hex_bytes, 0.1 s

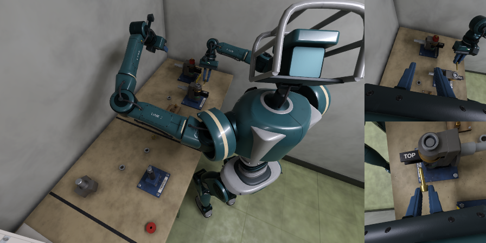R 155 691 859, -12 91 -40, -94 2 33, 14. L -102 453 806, 31 71 64, 90 1 -44, 40. Base. Camera 819, 0 80 60, 100 0 0

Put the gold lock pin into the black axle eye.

7F380B8197F381D823FFD800800800800800800A35800800800
